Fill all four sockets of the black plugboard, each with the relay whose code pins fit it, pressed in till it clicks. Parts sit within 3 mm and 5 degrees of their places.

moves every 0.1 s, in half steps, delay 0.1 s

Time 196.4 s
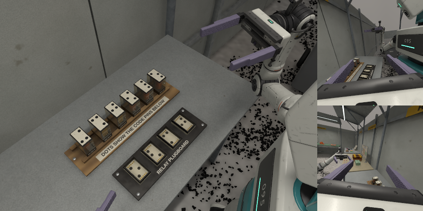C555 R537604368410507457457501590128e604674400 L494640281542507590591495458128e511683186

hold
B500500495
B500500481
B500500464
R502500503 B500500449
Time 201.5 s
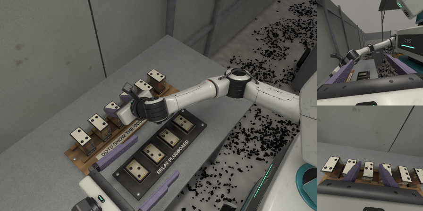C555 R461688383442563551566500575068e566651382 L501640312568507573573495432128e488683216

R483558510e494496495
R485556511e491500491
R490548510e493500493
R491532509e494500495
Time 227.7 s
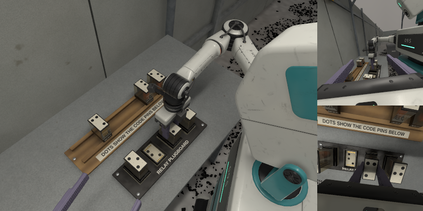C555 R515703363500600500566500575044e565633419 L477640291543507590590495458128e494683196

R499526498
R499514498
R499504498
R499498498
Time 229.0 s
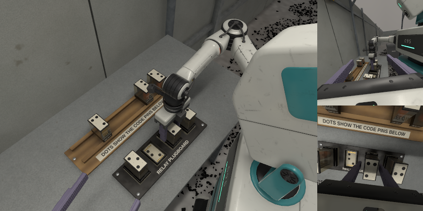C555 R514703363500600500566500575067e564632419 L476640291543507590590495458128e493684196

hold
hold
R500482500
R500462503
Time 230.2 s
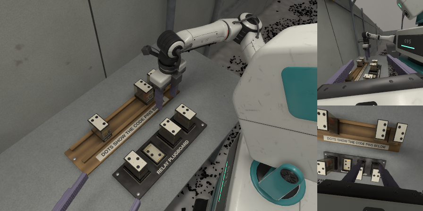C555 R509682389500600499566500575067e576628421 L476640291543507590590495458128e493684196

R480500598
R479502597
R479508597
R479512597
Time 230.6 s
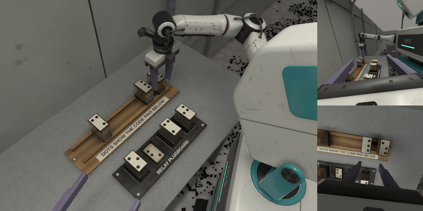C555 R504682411500600499566500575067e577628421 L476640291543507590590495458128e494683196

R480518586
R484524571
R490526544
R495524521
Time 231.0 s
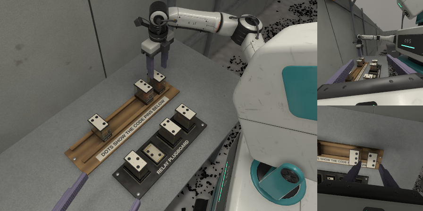C555 R501686425500600499566500575067e575629421 L476640291543507590590495458128e494683196

R497514507
hold
R500500500
hold
R500504500
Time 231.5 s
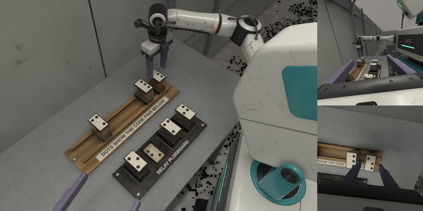C555 R501689427500600500566500575067e575630421 L476640291543507590590495458128e494683196

R497520500500502500500
R498538501
R500554500
R500558500
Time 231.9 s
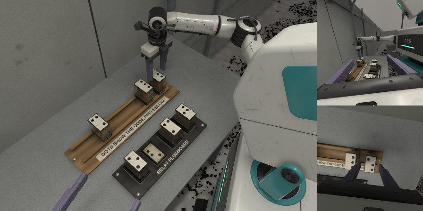C555 R501694427500600500567500575067e575632421 L476640291543507590590495458128e494683196

R500548500
R500532500
R500514500
hold
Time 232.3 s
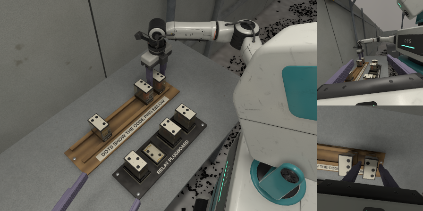C555 R501704427500600500567500575067e575634421 L476640291543507590590495458128e494683196

hold
R499500498498500501466
hold
R500500500
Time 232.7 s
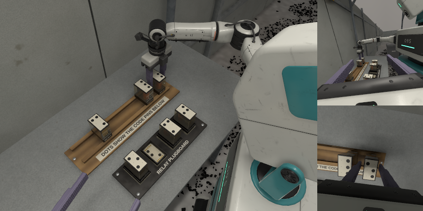C555 R501704427500600499567501575063e576634421 L476640291543507590590495458128e494683196

hold
hold
hold
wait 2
R500478500
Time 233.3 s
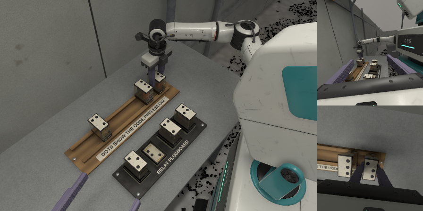C555 R501704427500600500567500575044e576634421 L476640291543507590590495458128e494683196

R500454500500496500500e502482499
R500426497501478502500e497474500
R500406493500456500500e496470498
R500402480500440500500e493474497
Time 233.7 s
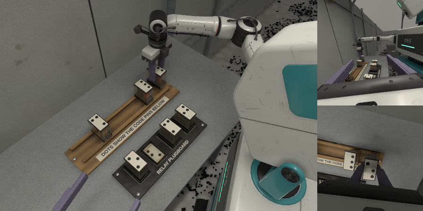C555 R501692427499600500557501582044e576631421 L476640291543507590590495458128e494683196

R498408467502430499500
R499426447502424499500
R499442430500422500500
R499462420499420498500
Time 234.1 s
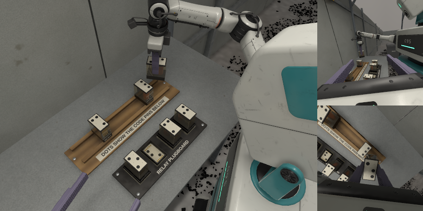C555 R500674417500600501506499600044e574626420 L476640291543507590590495458128e493684196

R498476415499418498500
R500486414499418498500
R500492414500418500500
R498498415498418501500e475488493
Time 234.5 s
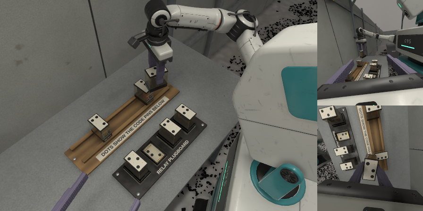C555 R500669399500600501446499584044e569624419 L476640291543507590590495458128e493684196

R499502417497418500500
R498506415499418498500
R498510415500418500500
R500512414500418500500
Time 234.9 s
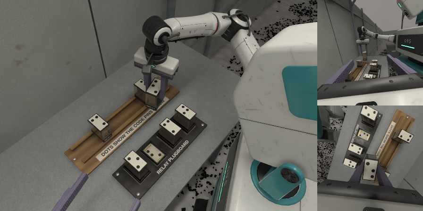C555 R500670380500600501407500536044e563623418 L476640291543507590590495458128e494683196

R500516414499418498500
R499522412499420498500
R497530414498422501500e449504477
R498542418498424501500
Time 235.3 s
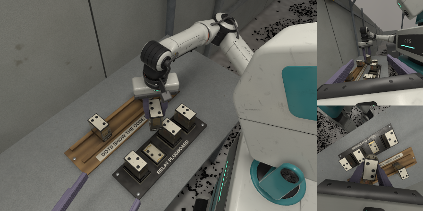C555 R500675361500600501403500474044e552624414 L476640291543507590590495458128e494683196

R500556428499430498500
R501570450500440500500
R499574471500452500500
R501558487500472500500
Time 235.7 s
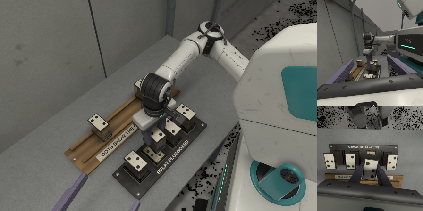C555 R500688347500600501428500430044e542628409 L476640291543507590590495458128e493683196

R500538497
R501518502
R501504502498500501500
R500498500
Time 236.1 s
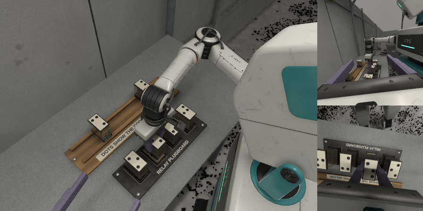C555 R500696346500600501434500425044e541633409 L476640291543507590590495458128e493683196

hold
R500500500
R500508500
R500516500502500499500
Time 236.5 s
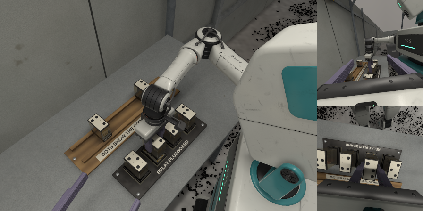C555 R500697346499600500434499425044e541634409 L476640291543507590590495458128e494683196

R500520500
R498520501
R500522500
R500524500
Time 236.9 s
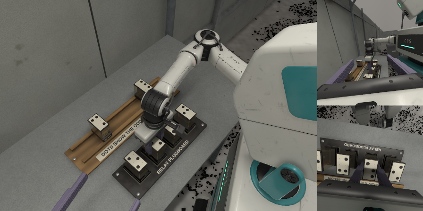C555 R500701346500600501434500425044e541636409 L476640291543507590590495458128e494683196

R500526500500500500500
R498532501
R498540501
R500542500
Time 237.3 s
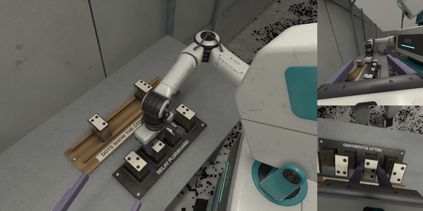C555 R500703346500600501434500425044e541637409 L477640291543507590590495458128e494683196

R500540500
R500538500
R500526500
R500514500e501500502
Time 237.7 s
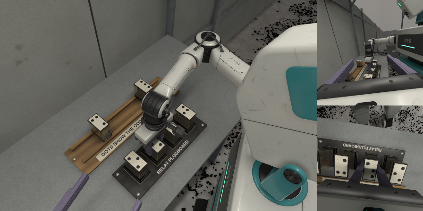C555 R500703346500600500434500425044e541637409 L477640291543507590590495458128e494683196

R500504500e501496502
R500496500e500496500
Re499494498 Le498502501
hold
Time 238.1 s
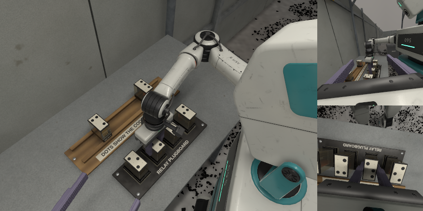C555 R500703346500600500434500425043e541637409 L476640291543507590590495458128e494683196

hold
hold
R500500500500500500524
hold
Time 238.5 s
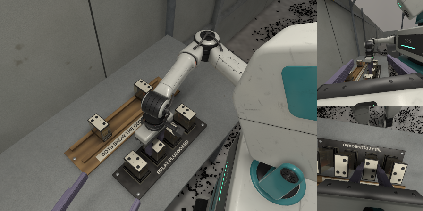C555 R500703346500600500434500425043e541636409 L476640291543507590590495458128e493683196

R500502500
hold
hold
hold
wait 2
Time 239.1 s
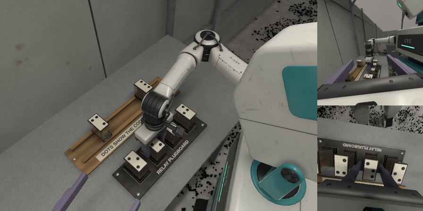C555 R500703346500600500434500425067e541636409 L476640291543507590590495458128e494683196

R500488500
R500472500
R503448498
R509430496
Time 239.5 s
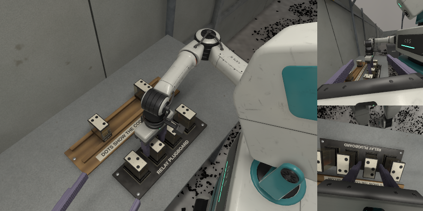C555 R500699346500600500434500425067e541635409 L476640291543507590590495458128e494683196

R515420494
R520418493
R521428492
R521442492
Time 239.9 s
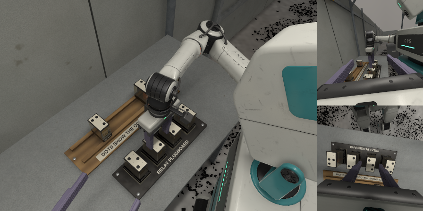C555 R504679345499600500434500425067e541626408 L476640291543507590590495458128e494683196

R516458496
R512474496
R506490498
R502498499
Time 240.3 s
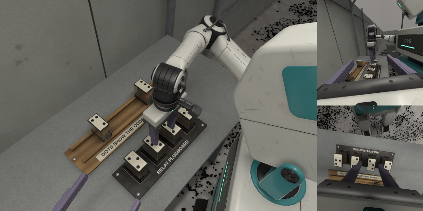C555 R507673344500600500434500425067e542622408 L476640291543507590590495458128e494683196

hold
hold
hold
hold
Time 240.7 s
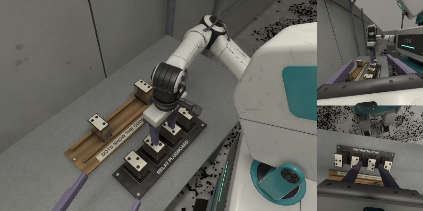C555 R507673344500600500434500425067e542622408 L476640291543507590590495458128e494683196

hold
hold
hold
hold
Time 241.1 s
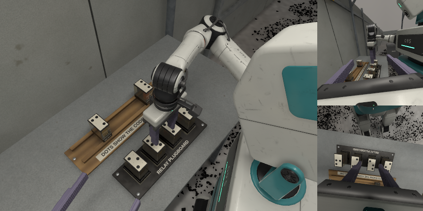C555 R507673344500600500434500425067e542622408 L476640291543507590590495458128e494683196

done
